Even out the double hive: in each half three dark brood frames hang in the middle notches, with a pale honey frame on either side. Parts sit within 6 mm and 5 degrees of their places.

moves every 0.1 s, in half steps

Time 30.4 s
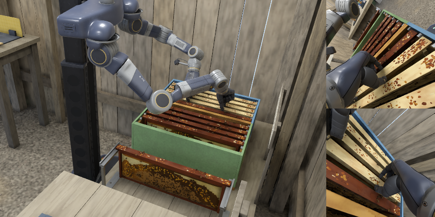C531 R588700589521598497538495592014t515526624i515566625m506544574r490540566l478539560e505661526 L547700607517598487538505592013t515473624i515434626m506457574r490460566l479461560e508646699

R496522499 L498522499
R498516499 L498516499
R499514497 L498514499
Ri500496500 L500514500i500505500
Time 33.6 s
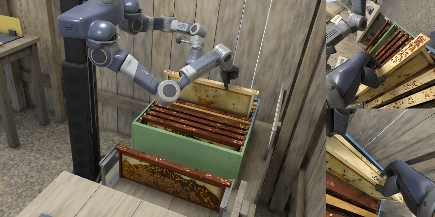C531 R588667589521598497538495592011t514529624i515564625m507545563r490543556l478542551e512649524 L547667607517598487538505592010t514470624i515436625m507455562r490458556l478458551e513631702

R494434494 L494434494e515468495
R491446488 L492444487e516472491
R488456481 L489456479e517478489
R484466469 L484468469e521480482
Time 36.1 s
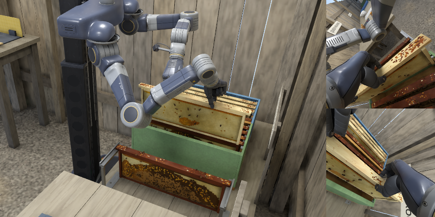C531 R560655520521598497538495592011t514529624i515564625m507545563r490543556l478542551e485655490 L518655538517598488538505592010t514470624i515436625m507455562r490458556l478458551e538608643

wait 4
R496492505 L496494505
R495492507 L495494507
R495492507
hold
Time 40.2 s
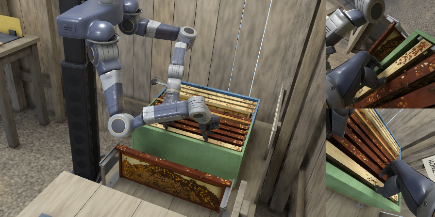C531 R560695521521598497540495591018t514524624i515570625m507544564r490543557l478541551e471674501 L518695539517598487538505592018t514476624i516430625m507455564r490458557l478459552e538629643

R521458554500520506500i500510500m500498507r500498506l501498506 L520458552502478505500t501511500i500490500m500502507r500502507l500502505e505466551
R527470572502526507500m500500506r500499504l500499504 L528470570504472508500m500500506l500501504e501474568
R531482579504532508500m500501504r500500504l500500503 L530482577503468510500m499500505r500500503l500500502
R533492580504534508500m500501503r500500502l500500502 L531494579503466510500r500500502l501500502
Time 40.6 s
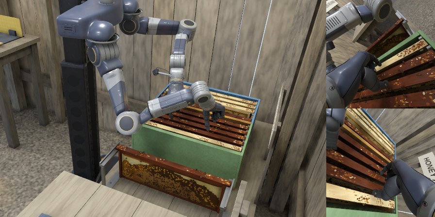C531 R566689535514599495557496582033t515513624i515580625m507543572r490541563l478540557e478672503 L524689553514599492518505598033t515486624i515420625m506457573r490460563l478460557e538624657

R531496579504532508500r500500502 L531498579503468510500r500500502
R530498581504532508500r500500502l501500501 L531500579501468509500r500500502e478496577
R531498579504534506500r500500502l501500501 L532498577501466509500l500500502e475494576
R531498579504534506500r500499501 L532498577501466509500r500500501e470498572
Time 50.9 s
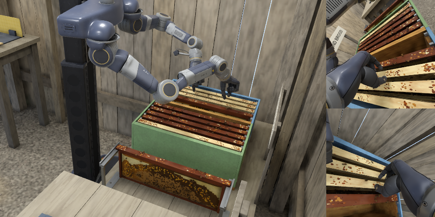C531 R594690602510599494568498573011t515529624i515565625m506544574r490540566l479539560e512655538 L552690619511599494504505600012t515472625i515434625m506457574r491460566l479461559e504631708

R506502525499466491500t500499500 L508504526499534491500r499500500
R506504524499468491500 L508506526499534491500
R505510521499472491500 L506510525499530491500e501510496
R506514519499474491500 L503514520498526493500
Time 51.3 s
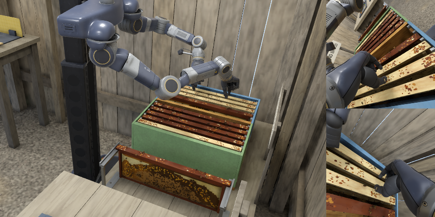C531 R596691607517598495550496586012t515528624i515566626m506544574r490540566l479539560e513652542 L554691624515598490526506596013t515473624i515434625m506457575r490460566l479461559e503635708

R502518511498480493500 L503520516498518495500
R500520506499488496500 L501520509499512496500
R497514501 L499514504
hold
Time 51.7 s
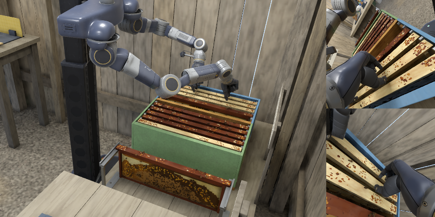C531 R597696610521598497538495592012t515528624i515566626m506544574r490540566l479539560e513652545 L555696627517598487538505592013t515473624i515434625m506457575r490460566l479461559e503638707

L499498497500500500500
hold
R498500499 L499500497
R498512499 L499512497
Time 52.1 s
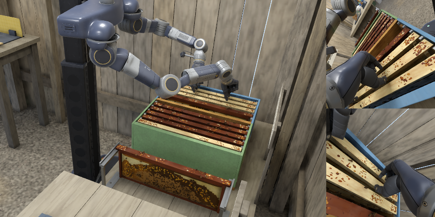C531 R597696610521598497539494592012t515528624i515566626m506544574r490540566l479539560e513652545 L555696627517598487538506592013t515473624i515434625m506457575r490460566l479461559e503638707

R498524499 L499526497
R496528499 L498528499
R496524499 L498524499e504506495
R496520499 L496520499t500499500
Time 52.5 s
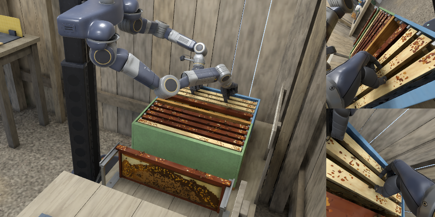C531 R597701610522598497538494592013t514527624i515566626m506544574r490540566l479539560e513654546 L555701627517598487538506592012t515473624i515434625m506456575r490460566l479461559e503641706

R497518497 L498516499
R499518497499500502500
Rt502499501i501494500 Lt503484496i502513497m500500498r500500499l500500499
Ri500494500 Lt505469488i505528489m500500497r500500497l500500497
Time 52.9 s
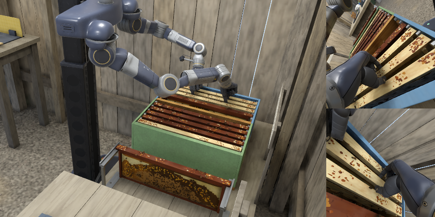C531 R597702610522598496538495592013t513526624i516564626m506544574r490540566l479539560e513653547 L555702627518597487538505592010t514471624i515435625m506456573r490460565l479461559e503641706

Rt502500500 Lt507458479i508539479m500500497
Rt503518495i502484494m500500499r500500499l500500499 Lm500500497r500500497l501500497
Rt505534487i506469485m500500497r500500497l500500497 Lm500500497r500500497
Rt507545478i509460476l501500497 Lm500500497l501499498
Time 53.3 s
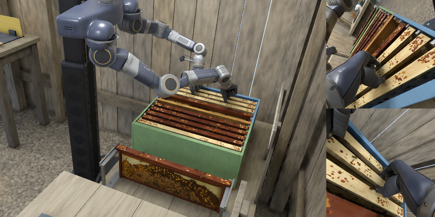C531 R597703610521598497538495592011t513527624i515562626m506544572r490540564l479539558e513653547 L555702627518598487538505592009t514470624i515435625m506456569r490460561l479461555e503641706

Rm500500497r500500497 Lm500500497r500500497l500500498
Rt507543479m500500497r500500497l501501497
Rm500500497 Lm500500497r500499497l500500498
Rm500500497r500500497l500500498
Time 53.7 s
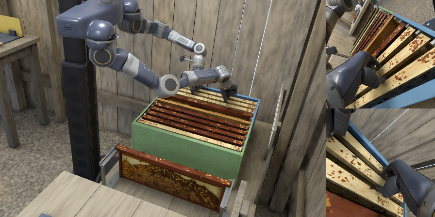C531 R597703610522598497538495592011t513528624i515563626m506544569r490540560l479540555e513654547 L555702627518598487538506592009t514470624i515435625m506456566r490460558l479460553e503641706

Ri509459476m500500497r500501497l500500498 Lm500500497r500499498l500499498
R497502497 L497506497
R497496497m500500497r500501498l500501498 L497502497
R497492497 L497496497m500499499r500499499l500499499
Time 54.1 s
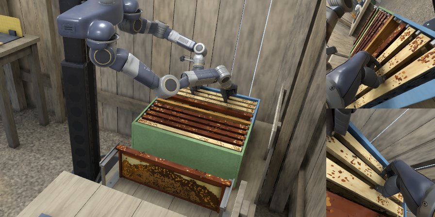C531 R597703610521598497538495592010t514529624i515563626m507544565r490541557l479540552e512654546 L555702627517598487538506592009t514470624i515435625m506456564r490459557l478459551e503641706

R499488497t506541480m500500497r499501498 L497494497
R496484499e506490496 L497490497
R496480499m500501498r500501499l500501499 L497486497r499498499
R498472499 L497478497
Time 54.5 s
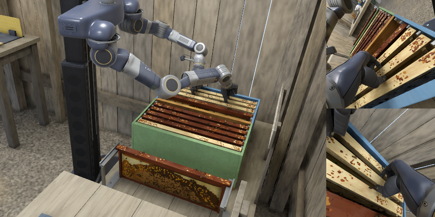C531 R597701610521598496539495592011t514528624i515563626m507545563r490542556l478541551e513653545 L556701627517598487538505592010t514470624i515435625m506455563r490457556l478459551e503641706

R496468499 L496472499
R494462500 L496464499
R494450500 L494452498
R496442499 L496444499e509472503
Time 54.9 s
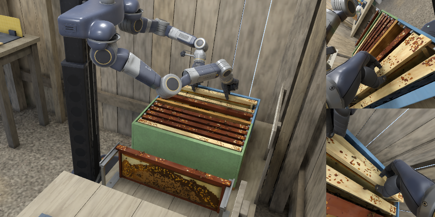C531 R597693610521598497538495592011t514528624i515563626m507545562r490542556l478542551e514652544 L555693627517598487538506592010t515470624i515435625m506455563r489457556l478458551e503638707

R496436499 L496436499e509466505
R496426499 L496428499e509464503
R494414498 L496418499e509460503
R494410498 L496414499e510460502
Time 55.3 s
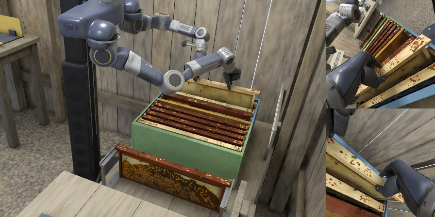C531 R597678610521598497538495592011t514528624i515563626m507545562r490542556l478542551e516646543 L556678627517598487538505592010t514470624i515435625m506455563r489457556l478458551e504630709

R494412498 L494414498e511460500
R495418496 L495418496e511462498
R494428494 L494428494e512464496
R491438488 L492440487
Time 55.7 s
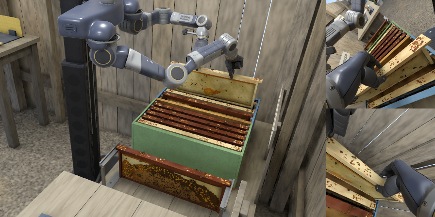C531 R597663609521598497539495592011t514528624i515563626m507545562r490542556l478542551e519639543 L555662626517598487538505592010t515470624i515435625m506455563r489457556l478458551e505621709

R489448479 L489450479
R482460468 L484460469
R478472456 L480472456e519480488
R473480446 L475480446e523484485
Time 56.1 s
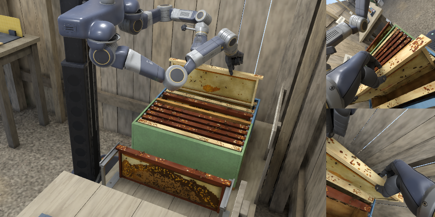C531 R594656602521598497539495592011t513528624i515563626m507545562r490542556l478542551e519638537 L552656619517598487538505592010t515470624i515435625m506455563r489457556l478458551e508617707

R471484439 L471486439e530490477
R470490436 L470490436e530486475
R470492436 L470492436e531484473
R470494440 L472494441e528490474
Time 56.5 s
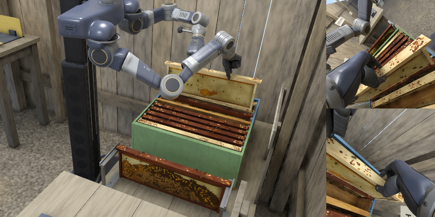C531 R588655588521598497539495592011t513528624i515563626m507545562r490542556l478542551e516643527 L546655605517598487538505592010t515470624i515435625m506455563r489457556l478458551e514614703

R474492448e486512463 L476492449e528492474
R481494459e487504470 L480492461e523494477
R485492471e490502481 L485494471e517494483
R487496483e493504489 L487496483e513496488
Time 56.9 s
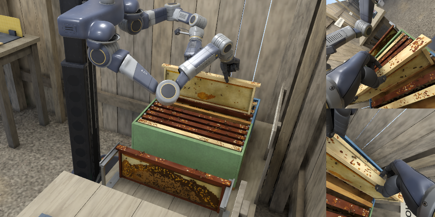C531 R585655580521598497538495592011t513528624i515563626m507545562r490542556l478542551e512646520 L543655597517598487538505592010t515470624i515435625m506455563r489457556l478458551e518612698

R492492493 L493494491e507498492
R495492496 Le504498495
hold
hold
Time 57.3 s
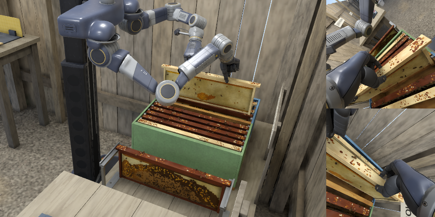C531 R584655579521598497538495592011t513528624i515563626m507545562r490542556l478542551e512646519 L543655596517598487538505592010t515470624i515435625m506455563r489457556l478458551e519611697

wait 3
R494492500 L494492500
hold
R494492500
hold
hold
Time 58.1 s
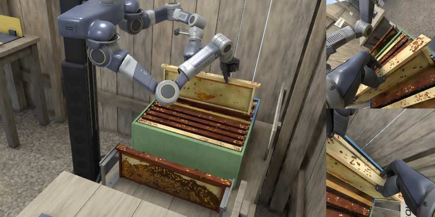C531 R584655579521598497539495592011t513528624i515563626m507545562r490542556l478542551e512646519 L543655596517598487538505592010t515470624i515435625m506455563r489457556l478458551e519611697

R494506498 L496504501
R494520498 L496518501
R494536498 L496534501
R496548501 L496548501e503526499
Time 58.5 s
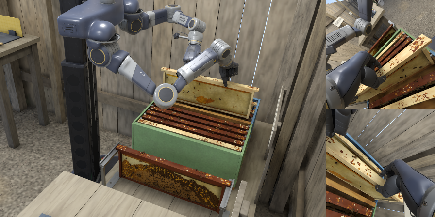C531 R584662579521598497539495592011t514528624i515563626m507545562r490542556l478542551e510650519 L543662597517598487538505592010t514470624i515435625m506455563r489457556l478458551e519614698

R496564501e492516499 L496564501e503534497
R496574499e477540500 L496576499e499542496
R494580498t505541480i509458475r499501500e472550507 L496580499e502546494
R494582498e474542508 L496580501e500546494
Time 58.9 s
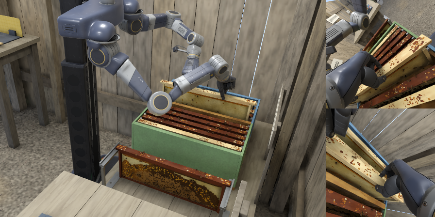C531 R584680579521598497538495592011t513529624i515563626m507545562r490543556l478542551e505659519 L543680596517598487538506592010t515470624i515435625m506455563r489457556l478458551e519623697

R496570499e477530504 L496568501e498540493
R494556498e483522505 L496558501e501534492
R496540501e488516504 L494542500e499526491
R496530501e492510505 L496530501e501520492
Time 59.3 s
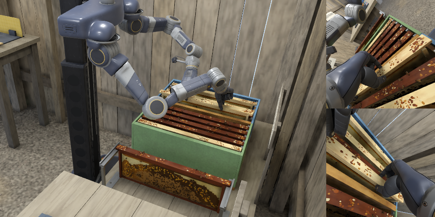C531 R584694579521598497539495592011t513529624i515563626m507545562r489543556l478542551e501664520 L543693597517598487538505592010t514470624i515435625m506455563r489457556l478458551e518631697

R496524501e494508504 L496524501e501516492
R496520499e495506502 L496522499e503516492
R496518499e497504503 L496518499e503514492
R496512499e497502503 L496514499e500512494
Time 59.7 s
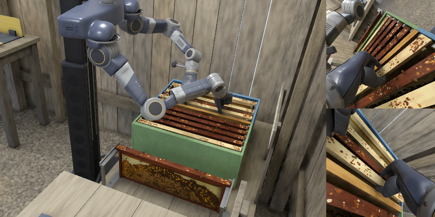C531 R584700579521598497539495592011t513529624i515563626m507545562r489543556l478542551e499667521 L543699596517598487538505592010t514470624i515435625m506455563r489457556l478458551e518635696

R494506500e499502504 L496506501e501508496
Re502500501 Le501502496
hold
hold
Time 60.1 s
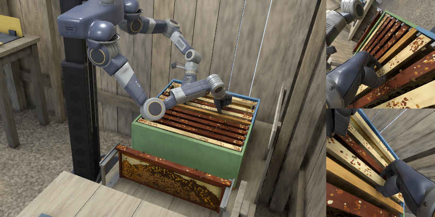C531 R584701579521598497538495592011t513529624i515564626m507545562r489543556l478542551e499667521 L543700597517598487538506592010t515470624i515435625m506455563r489457556l478458551e517636696

hold
L496492499
hold
L497492497
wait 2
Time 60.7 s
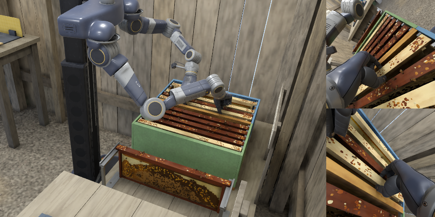C531 R584701579521598497539495592011t513529624i515564626m507545562r489543556l478542551e498667521 L543700597517598487538505592010t515470624i515435625m506455563r489457556l478458551e517635696

R497498497t503531487i506465483 L497496497500502500500t504469487i506531486
R497496497t501511497i502487496 Lt501489497i501511497
Rt500499500i499501500 L497492497t500501500i500499500
R495492496t500498500i499502500 Lt500501500i501498500
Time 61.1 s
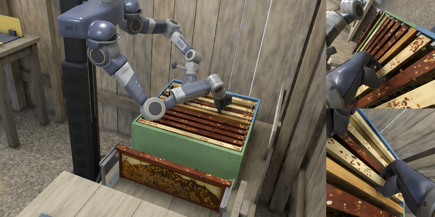C531 R584701580521598497539495592012t513529624i515566626m507545562r489543556l478542551e499667521 L543700596517598487539506592013t515473624i515435625m506455563r489457556l478458551e518636695

R496490494t500497500i500503500 L496492499t500502499i501496500
R496490494500502500500t500496500i500503500 L496490499t500501499i500496500
R496480494t501494500i500503499m500499505r500498503l500498504 L496478499502498501500i500498500
R496468494499504502500t502493501m500498507r501497504l500499503 L497468497502494501500t500507500i500493500m500501502r500501502l500501501
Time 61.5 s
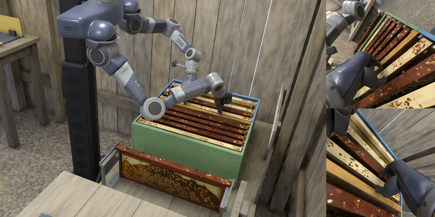C531 R584698579521598497539495592016t513527623i515569626m507545564r490542557l478541552e499666521 L542697596517598487539505592016t515474624i516431625m506455563r489457556l478458551e518634696

R495464490501514504500t502484501i500510500m500498507r500498506l501499506 L495466490503486503500t500513501i500488501m500501506r500502504l500501504e511466498
R493468485504522506500t501489500i500511500m500500506l501499504 L492470482504478506500i499490501m500502507r501503505l501502506e518460492
R490478480504528508500t500494500i500508500m500500505r500500502l501499504 L489478477504472506500t500506500m500500506r500501506e520460486
R489486477504530508500r500500502 L490486475504468508500m500500505r500500504l501500502e521460482
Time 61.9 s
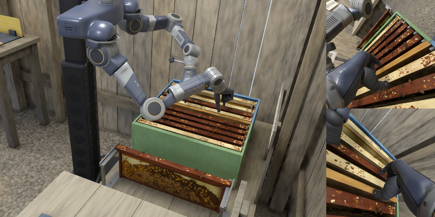C531 R582691576516599495553495585034t515513624i515580625m507543572r490540563l479539558e499666519 L541691593515599492524504597033t515486624i515420626m506457570r490460561l478461556e521626694

R489490477505532508500r500500502l500500502 L490490475504468508500m500499504r500499503l501500502
R489494477505532508500r500500502 L490494475504468508500r500500502
R490496475506532506500r500500502 L490496475502466507500r500500502l500500502
R490498475506532506500 L488500474502466507500l500500502
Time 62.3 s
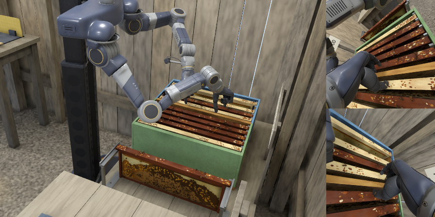C531 R580690571510599497572495569034t515513624i515580625m507543574r490540565l478539560e495669518 L539690588511599498499502600034t515487624i515420626m506456574r490459565l479461558e526618689

R491498478506530506500 L488500474501468509500r500501501
R491500478506530506500 L489502477501468509500e518498473
R490502475506532506500 L489504477500466506500
R490506475507532505500 L489506477500466506500
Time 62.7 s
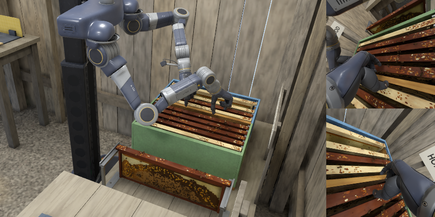C531 R578690565504600500587496549034t515513624i515580625m507543574r490540566l478539560e492672518 L537690583505600501475500597034t515487624i515420626m506456574r490460566l479461560e530618683

R490510480505528504500 L491508478500470506500
R492514482505524504500 L492512482499474504500
R492518487503518503500e486506497 L494518487499480504500
R495518492502512501500 L495520492499488502500
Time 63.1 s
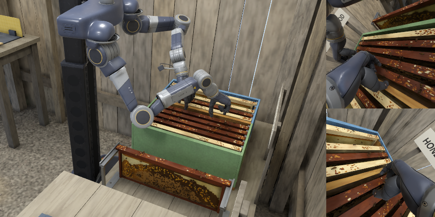C531 R577694562502600504595497532034t515513624i515580625m507543574r490540566l478539560e488675518 L536693579501600501456500590034t515487624i515420626m506456574r490460566l479461560e531625679

R497512497 L495514496
L498504499500498500500
hold
hold
